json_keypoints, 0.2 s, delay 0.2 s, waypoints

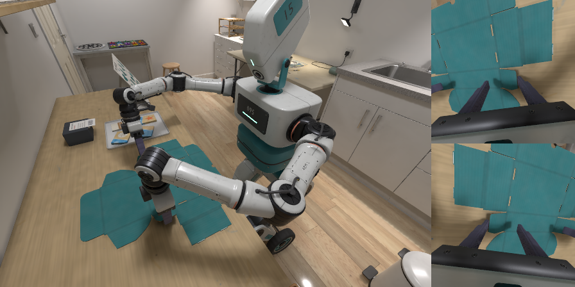R 577 -127 855, -1 25 -97, -4 97 25, 81. L 567 147 854, 1 -25 -97, -4 97 -25, 80. Base. Camera 579 553 1404, -35 -71 -61, -89 45 0
{"right": {"points": [577.5, -157.8, 971.4, 578.8, -176.0, 842.6, 574.8, -78.8, 868.1]}, "left": {"points": [565.6, 177.7, 970.5, 565.0, 195.8, 841.7, 568.8, 98.9, 867.1]}, "base": [0.0, 0.0, 0.000]}

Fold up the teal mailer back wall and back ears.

{"right": {"points": [577.5, -137.1, 993.0, 577.4, -140.3, 863.1, 574.0, -47.2, 899.3]}, "left": {"points": [566.6, 156.8, 992.5, 566.6, 159.1, 862.6, 570.3, 66.5, 899.1]}}
